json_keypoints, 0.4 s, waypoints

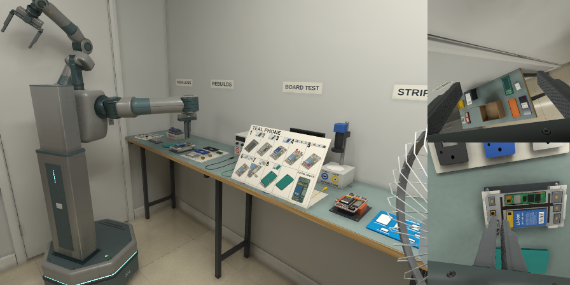R 501 -481 909, 0 1 -100, -77 64 0, 8. L -22 335 1539, -19 64 -75, 64 -49 -59, 128. Base. Camera -1104 -1291 1345, 90 34 -26, 36 -93 0
{"right": {"points": [501.2, -482.5, 1029.0, 512.3, -490.5, 908.9, 490.7, -472.4, 909.0]}, "left": {"points": [0.7, 258.0, 1628.5, 25.2, 298.1, 1495.6, -69.6, 371.2, 1582.6]}, "base": [0.0, 0.0, 0.000]}

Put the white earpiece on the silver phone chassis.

{"right": {"points": [491.2, -526.6, 1000.2, 503.3, -532.8, 880.2, 479.3, -520.4, 880.2]}, "left": {"points": [0.8, 258.2, 1628.6, 25.3, 298.2, 1495.6, -69.5, 371.4, 1582.6]}, "base": [0.0, 0.1, 0.000]}
